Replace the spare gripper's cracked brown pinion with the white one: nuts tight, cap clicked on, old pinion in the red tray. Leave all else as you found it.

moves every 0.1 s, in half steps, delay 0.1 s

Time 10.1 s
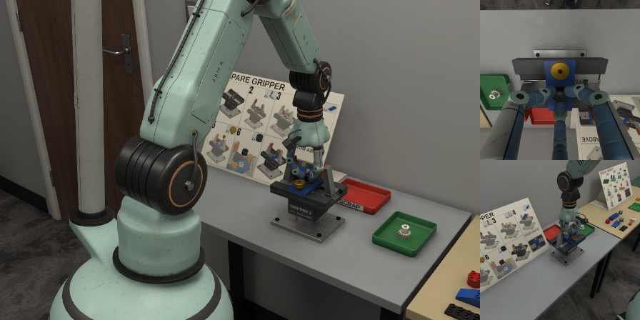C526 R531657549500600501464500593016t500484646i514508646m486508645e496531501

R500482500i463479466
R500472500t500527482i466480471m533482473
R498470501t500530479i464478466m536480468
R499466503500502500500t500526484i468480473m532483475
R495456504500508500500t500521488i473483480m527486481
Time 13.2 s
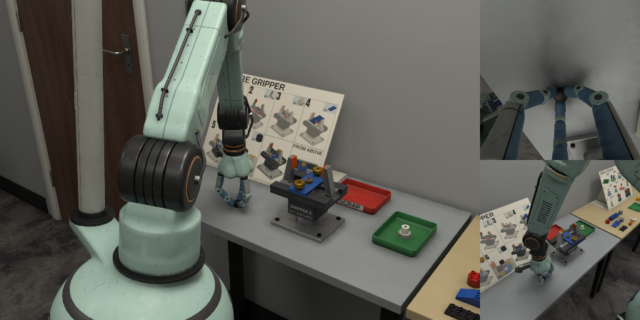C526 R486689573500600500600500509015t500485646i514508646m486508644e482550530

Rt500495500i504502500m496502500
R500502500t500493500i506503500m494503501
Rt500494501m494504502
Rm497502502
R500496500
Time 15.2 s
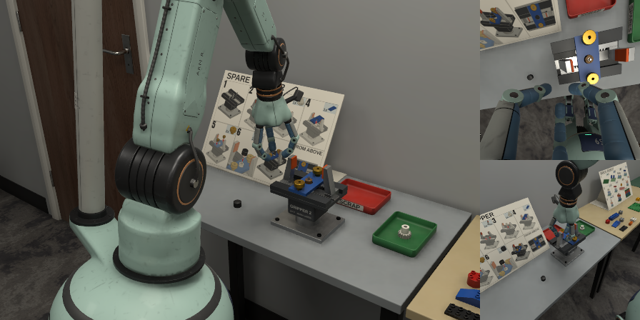C526 R511643552507599510517509402033t500476647i521512646m479513647e480520487

R555546456507560502500
R531558475504536501500
R511556490502514499500
R501548497
R500534500
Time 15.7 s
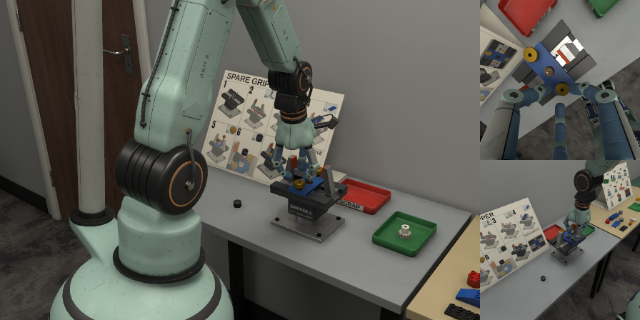C526 R525653541510599513464516408033t500476647i521512646m479513647e487522489

R500520500
R500508500500500500500
hold
hold
R500500500500498500500t500505500i496498500m504497500
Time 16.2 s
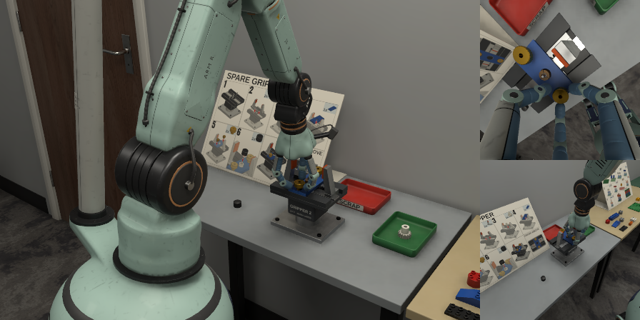C526 R525658541510599513464516408033t500476647i521512646m479513647e489524492

R500500500499494498500
R500500500497486499500t500505500m505497500
R500500500497472497500t500505500i496498500m505497500
R500500500493438492500t500501500i500499500m501500500
R500498500489402487500t500506497i493495497m509496496
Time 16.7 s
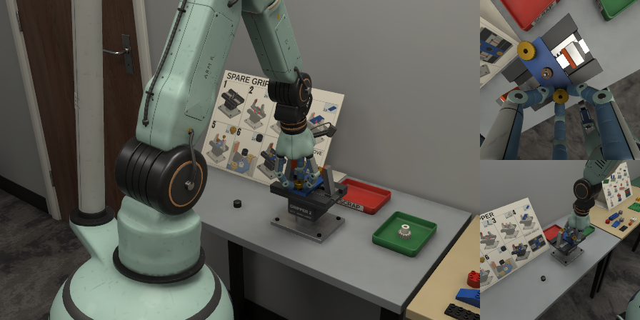C526 R525658541510599513481515403024t500481647i518511647m482510648e489524492

R500500500489386485500t500512494i486490492m517492491
R500500500488386483500t500516492i480488488m522489487
R500500500488384483500
R502498499487384486500
R503498501487384486500
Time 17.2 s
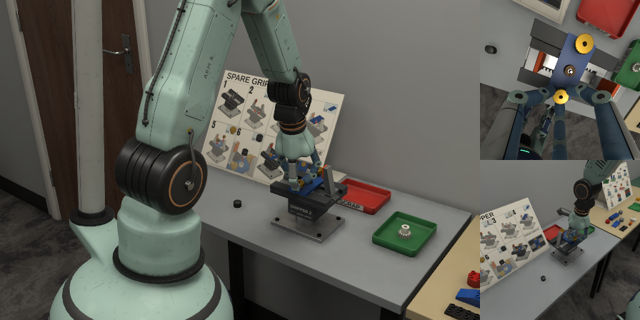C526 R524658540510599513577500437021t500483646i516510646m483509646e489524492

R503498501488386483500
R503498501488384483500
R503498501488384483500
R503498501488384483500
R503498501489386485500
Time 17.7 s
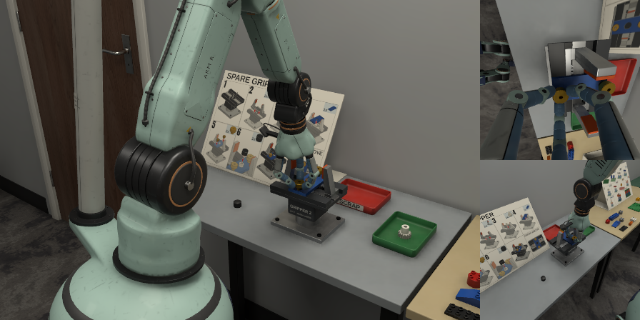C526 R524658540510599512595487530020t500483646i516510646m483509647e489524492

R503498503489384485500
R503498503488384483500t500513494i483487489m522491487
R503498503490386482500
R501500504488384483500
R501500504488386483500
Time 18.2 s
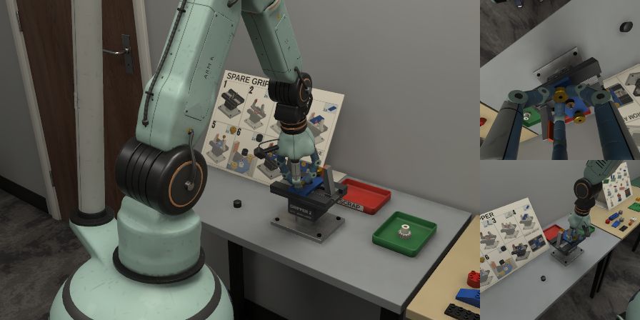C526 R524657540510599513515486598020t500483646i516509646m483509647e489524492

R501500504488386483500
R501500504489386485500
R499500503489384485500t500515493i483490490
R501500502488382483500
R501500502488384483500
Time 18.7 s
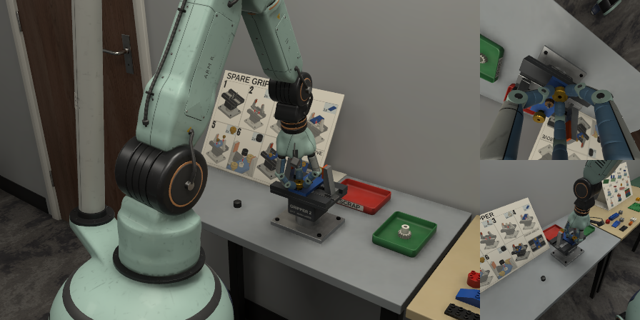C526 R525657540510599512413502549020t500482646i516508645m484509646e489524492

R499500503489386485500
R501500502489384485500i482492491m520490488
R500498500488382483500
R500498500490392484500
R500500500495434491500
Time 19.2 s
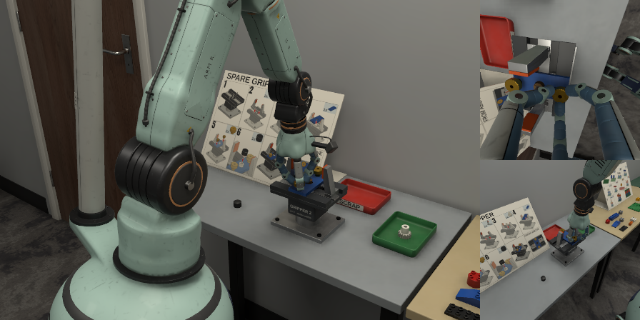C526 R525657540510599512418515445020t500482647i517509645m485509646e489524492

R500500500499478496500t500516492m519491490
Rt500514493i485493493m516492492
Rt500511495i488495495m513494494
R501500502500502500500t500508496i491496496m510495495
R501498502503510501500t500503499i497498499m504498499
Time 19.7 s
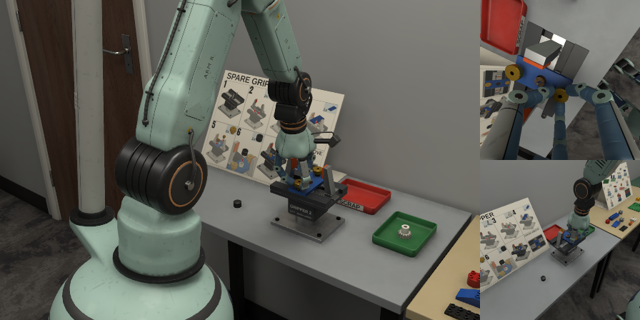C526 R525657540510599513430516431021t500482647i517509645m484509646e489524492

R500498500503526503500t500499500i501500500m499500500
R500496500507564508500t500497500i502501500m497501500
R500494500511598513500t500496500i502502500m497501500
R500494500513612514500
R500496500513614514500t500498500
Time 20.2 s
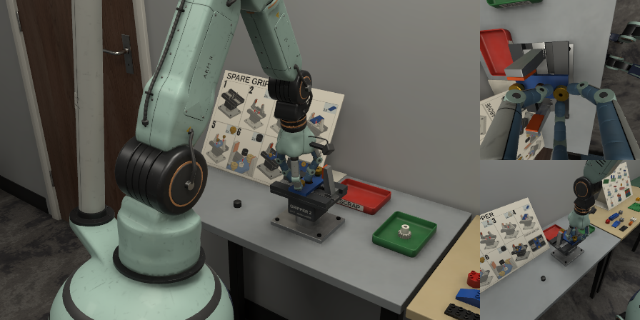C526 R525656541510599513403513480028t500478647i520510646m482510646e489524491

R500498500511614515500t500498500i499501500m498501500
R500500500512616517500i500501500
R500500500512616517500i500501501
R500500500511614515500i501501501
R500500500513616514500
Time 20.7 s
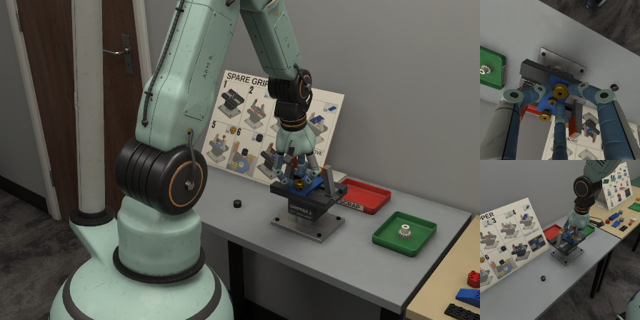C526 R525656541510599513437497577031t500476647i520512646m480512646e489523491

R500500500514618516500m499501500
R500500500514616516500
R500500500512616517500
R500500500512616517500
R500500500513618514500
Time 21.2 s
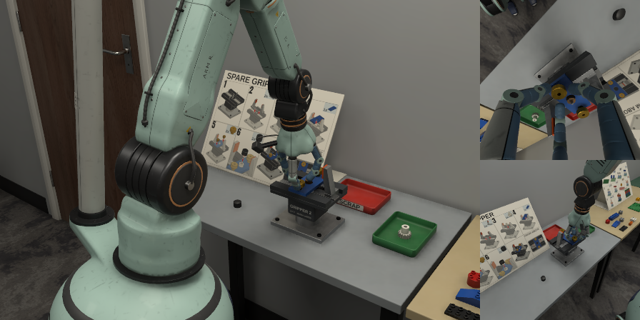C526 R525656541510599513541484590032t500476647i521512647m479512646e489523491

R500500500513616514500
R500500500513614514500
R500500500512616517500
R500500500514616516500
R500500500513616514500
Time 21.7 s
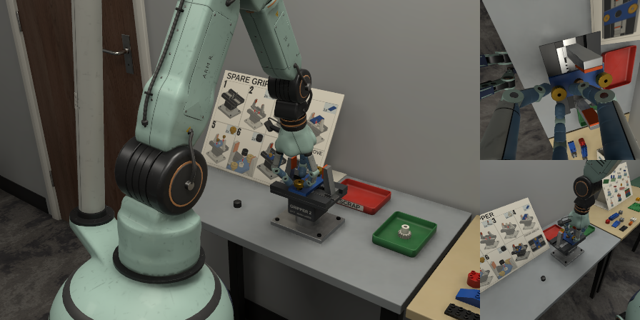C526 R525656541510599513599490502032t500476647i521512647m479512646e488523491

R500500500511614515500
R500500500512614517500
R500500500514618516500
R500502500513614514500
R500504500513614514500
